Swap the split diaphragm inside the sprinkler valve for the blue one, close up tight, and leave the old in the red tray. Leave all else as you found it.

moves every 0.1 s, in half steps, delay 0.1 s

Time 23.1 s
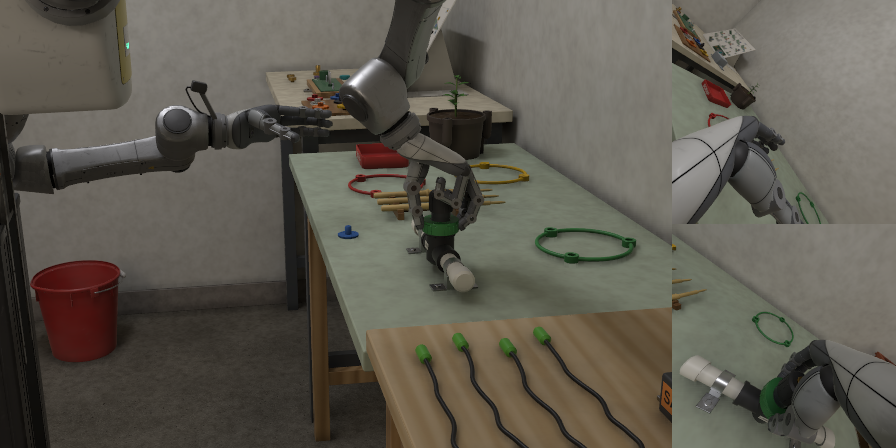C518 R537607585500600499599500515048t513518634i526582635m507582635r488547560e521496520 L485580639590507456456503410104t509510633i525388635m507387635r489387631e344590625

R498496500502436500500t507553478
R498496500502476500500t507553478
Rt507553478
R496496502500502500500t507553478
Rt507553478
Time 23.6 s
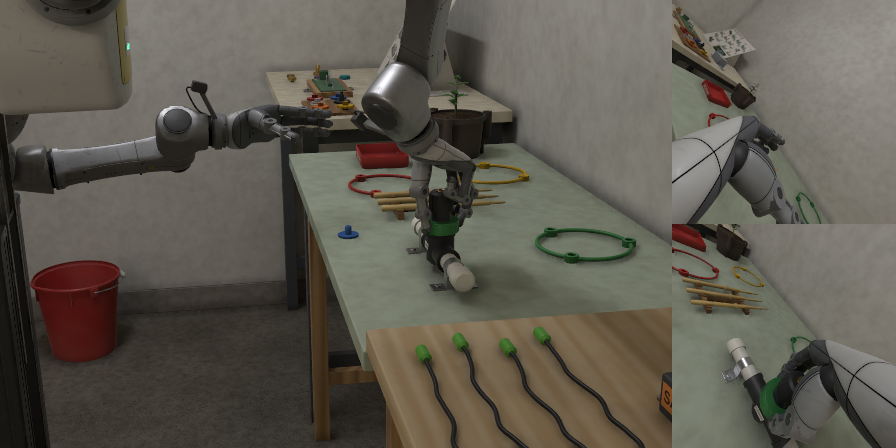C518 R537607585500600500580500560048t513518634i526582635m507582635r488547560e520490513 L485580640590507456456503410104t509510633i525388635m507387635r489387631e344590625

Rt506553478
Rt504542487i497478495m499478493
Rt501515498i499492499m500492498
Rt500499500i500501500m501500500
R498498500500502500500m500501500
R498498500500510500500i500501500
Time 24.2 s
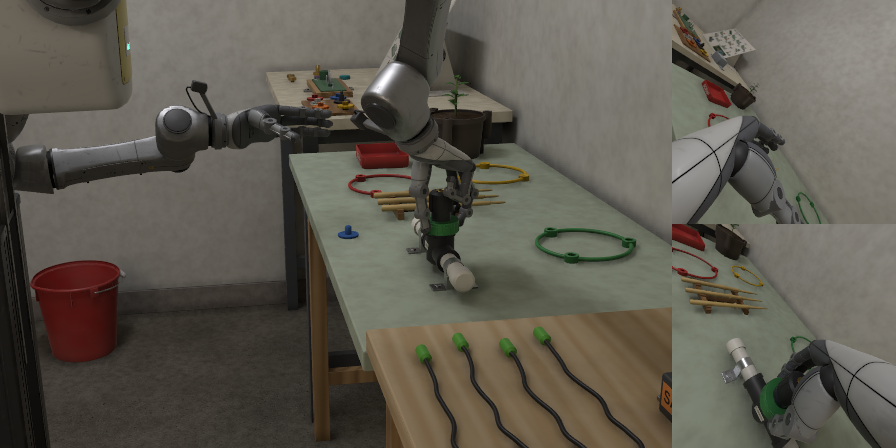C518 R537607585500600500580500560051t513516634i526584636m507584636r488547560e520490513 L485580639590507456456503410104t509510633i525388635m507387635r489387631e344590624

R498498500502548500500t500500499m500501500e503522520
R498498500502590498500t500498500i500503500m500502500 Le504506496
R498500500500608498500t499495500i500506500m500506500r500499503
R498500500498612500500t499493500i500509500m500509500r501497507e501552568
R498498500498612500500t499495500r501497507 Le504502498
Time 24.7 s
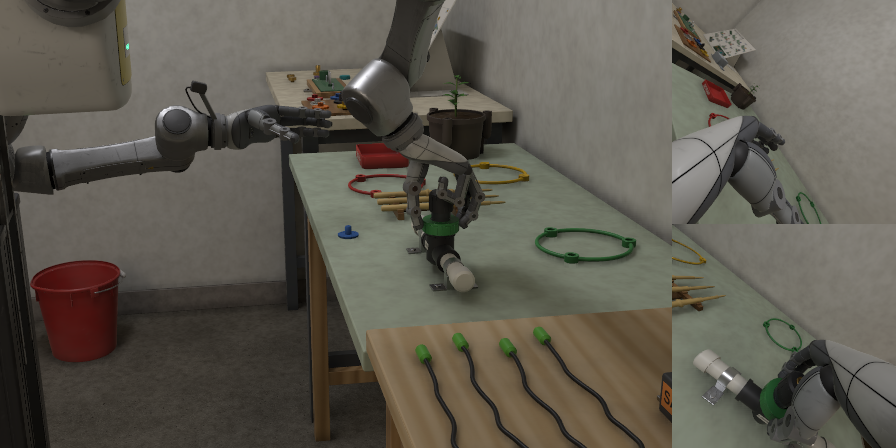C518 R537607585501600501600499509057t512513634i526587636m507587636r488547561e521497519 L485580639590507457456503410104t509510633i525388635m507387635r489387631e344590624

R496500500500612500500t500499500i500503500m500503500r500498507
R496502500500612500500i500499500m500499500
R498498498498612500500m500498500r500500503
R498500498498614500500t500501500i500498500
R496500498500612500500
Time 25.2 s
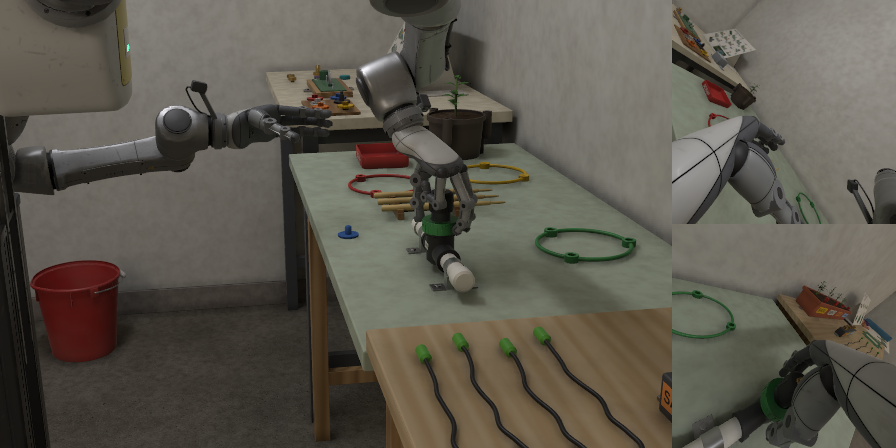C518 R537607585500600500549500413066t512510634i526592636m507592636r489543570e518514536 L485580640590507457456503410104t509510633i525388635m507387635r489387631e345590624

R496500498500610500500r500500501
R498500498500610500500
R500500498500610498500
R498500498500610498500
R498500498502610500500
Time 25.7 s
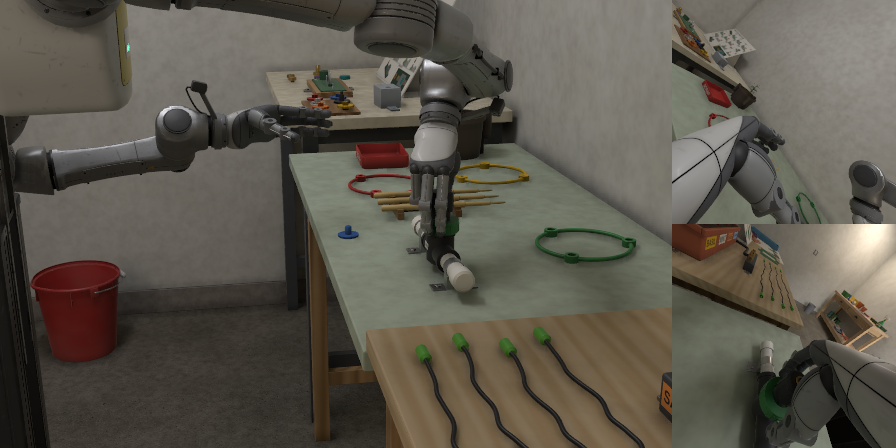C518 R537607585501600499458500409065t512510634i526591636m507592636r489544571e516525539 L485580640590507456456503410104t509510633i525388635m507387635r489387631e345590624

R498500496502610500500
R498500496502610498500
R498500496502610498500
R498498496502610498500
R498498498502610498500
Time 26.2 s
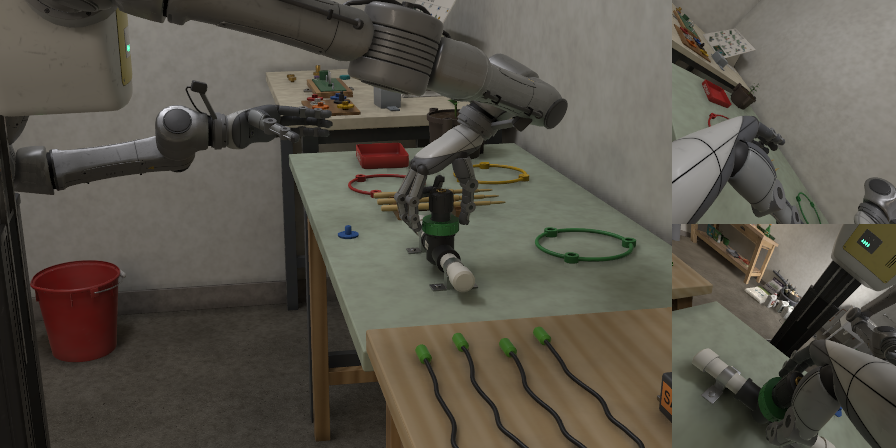C518 R537607585500600499400500490065t512510634i526591636m507592636r489544571e515535527 L485580640590507456456503410104t509510633i525388635m507387635r489387631e344590624

R498498498504610498500
R498498498504610498500
R498498498504610498500
R498498500504602498500
R496496500504564498500
